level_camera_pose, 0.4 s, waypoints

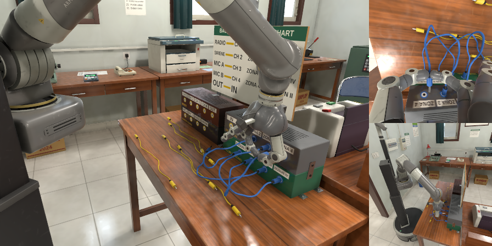R 213 354 623, -1 99 14, -50 -13 86, 1, tips 0 -16 158, 30 118 163, 0 9 159, -30 113 166. Base. Camera 494, 0 37 93, 100 0 0
R553588406499599514450487586001t500500500i500500500m500500500r500500500 B500500500

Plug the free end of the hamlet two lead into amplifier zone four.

R558593406499599514454487588000t500504498i500499500m500496498
